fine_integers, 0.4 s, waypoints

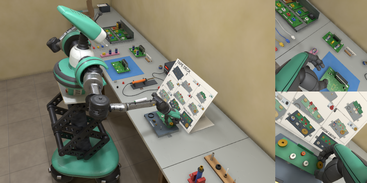R 434 -512 49, -2 0 -100, 100 -6 -2, 28, tips 15 25 124, 24 68 125, 6 68 125, -10 40 65, -22 39 59. L 364 424 199, 33 -72 -61, -53 -67 51, 32, tips 15 -24 124, 24 -70 125, 6 -70 125, -10 -40 66, -21 -39 60. Base. Camera -210 -1427 1096, 34 73 -60, 91 -41 2
43430,-51193,4948,-22782,-21426,286,2809,1540,2516,12421,2412,6832,12512,579,6819,12480,-984,4040,6549,-2155,3909,5899,36379,42439,19936,22639,-5057,6914,3175,1464,-2363,12395,2379,-7036,12540,620,-7040,12542,-985,-4021,6617,-2106,-3933,5960,0,0,0

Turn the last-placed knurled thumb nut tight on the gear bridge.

43609,-51296,4859,-13960,-28039,61,2781,1532,2559,12365,2366,6877,12507,577,6824,12470,-990,4056,6515,-2137,3909,5923,36407,42451,19909,22641,-5050,6908,3152,1483,-2302,12395,2377,-7067,12539,617,-6958,12538,-993,-4032,6556,-2154,-3923,5911,1,0,1
